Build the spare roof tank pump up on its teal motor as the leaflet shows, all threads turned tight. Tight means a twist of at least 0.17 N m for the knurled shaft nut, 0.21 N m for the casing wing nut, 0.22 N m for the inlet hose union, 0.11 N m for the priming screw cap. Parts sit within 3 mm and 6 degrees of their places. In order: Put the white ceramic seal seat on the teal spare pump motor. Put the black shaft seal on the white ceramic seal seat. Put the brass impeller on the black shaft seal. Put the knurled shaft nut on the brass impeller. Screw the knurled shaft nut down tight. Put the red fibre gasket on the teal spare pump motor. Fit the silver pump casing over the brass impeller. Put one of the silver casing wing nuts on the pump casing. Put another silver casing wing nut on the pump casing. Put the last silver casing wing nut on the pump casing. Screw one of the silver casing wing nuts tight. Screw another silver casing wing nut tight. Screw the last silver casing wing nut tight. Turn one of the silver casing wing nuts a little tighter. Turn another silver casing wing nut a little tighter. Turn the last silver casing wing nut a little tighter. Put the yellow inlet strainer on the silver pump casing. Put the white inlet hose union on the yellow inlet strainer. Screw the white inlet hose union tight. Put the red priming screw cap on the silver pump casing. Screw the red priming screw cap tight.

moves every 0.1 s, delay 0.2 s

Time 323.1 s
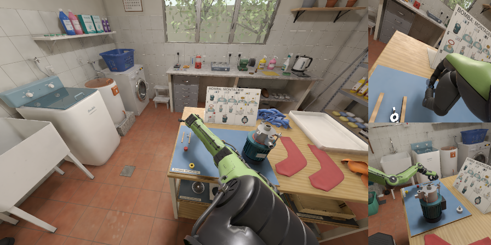C539 R520650424502598522543479588002t518534606i519558608m507545563r490542556e544610326 E453538

R499485498510486497500
R500485499510486497500
R500484499510486498500
R501480498509486499500
R501474498509487499500
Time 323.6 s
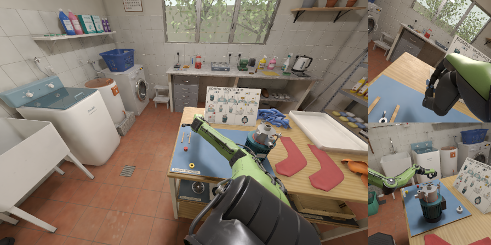C539 R520642424501591541517459590002t518534606i519558608m507545563r490542556e559607322 E453538

R499469498507494499500
R497464499503505499500
R497459500501514499500
R497454501499517499500
R498451501498517499500
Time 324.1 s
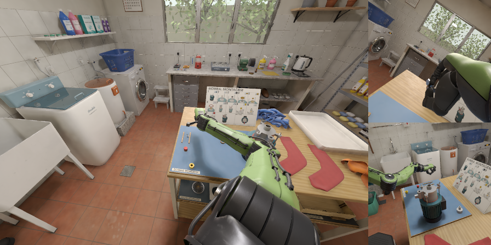C539 R519626424497585553504447585002t518534606i519558608m507545563r490542556e569596322 E453538

R499448500496515499500
R500447500496511499500
R500447499498507498500
R501452499
R502461499500501498500
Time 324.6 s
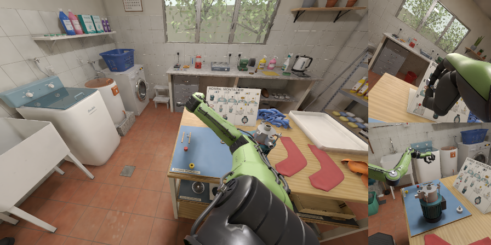C539 R519600424513587548527450583002t518534606i519558608m507545563r490542556e556596331 E453538

R502474499
R501489500
R500498500
hold
hold
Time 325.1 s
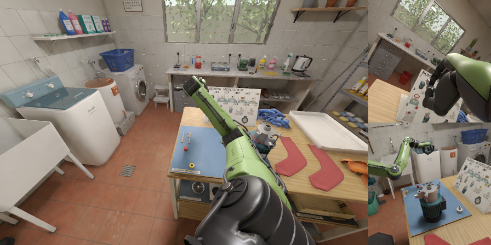C539 R519583424516587547528450582002t518534606i519558608m507545563r490542556e550591336 E453538

B500500498
B500500490
B500500479
R502500500 B500500468
B500500458
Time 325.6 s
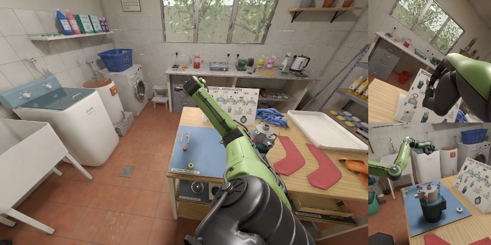C539 R519583424516587547528450582002t518534606i519558608m507545563r490542556e550591336 E453538

B500500449
B500500441
R501499499 B500500434
B500500428
B500500424
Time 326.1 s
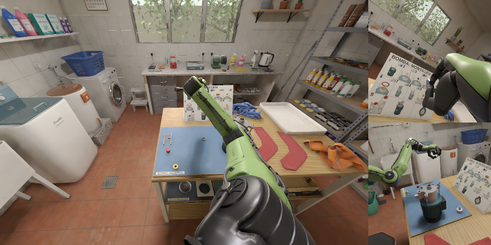C539 R520583424516587547528450582002t518534606i519558608m507545563r490542556e548591337 E453538

R500500500500500500500 B500500422
R500500500 B500500420
B500500420
B500500422
B500500425
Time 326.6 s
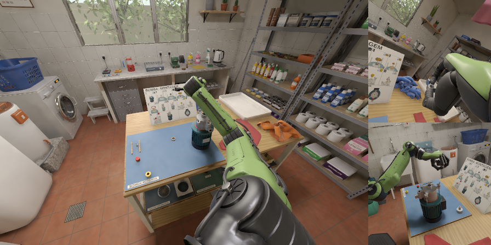C539 R520583424517587547528450582002t518534606i519558608m507545563r490542556e547591337 E453538

B500500430
B500500437
R499499499 B500500444
B500500453
B500500462
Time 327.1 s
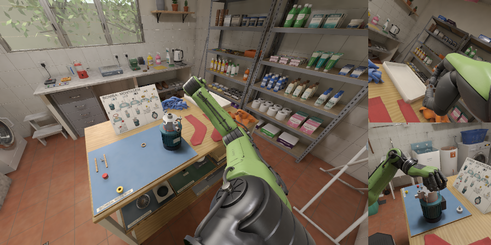C539 R520583424516587547528450582002t518534606i519558608m507545563r490542556e548591337 E453538

R499500499 B500500472
R498500499 B500500483
hold
R498500500500500500500
hold
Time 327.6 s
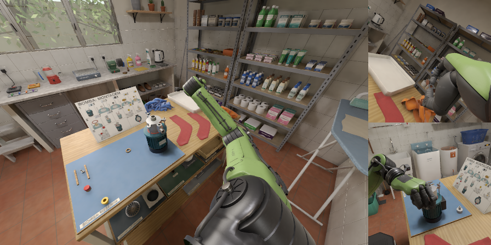C539 R519583424516587547528450582002t518534606i519558608m507545563r490542556e550591336 E453538

hold
hold
R489503493500498501500
R477506485499496501500
R468511478498493502500
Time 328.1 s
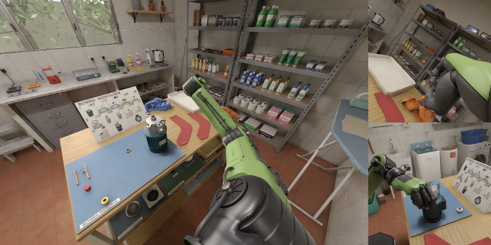C539 R519583424516587547528450582002t518534606i519558608m507545563r490542556e550591336 E453538

R462514474498492502500
R460517471500489502500
R460518471501487502500t501504499i501493496r500501499
R460518472497489503500
R462517474492492503500
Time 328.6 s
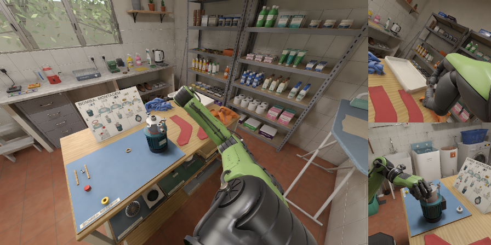C539 R500590411505588548516452586002t518534606i519558608m507545563r490542556e546599333 E453538

R466515479488497503500
R472512484485501503500
R477509488483503503500
R480508490482504503500
R480508490482504503500
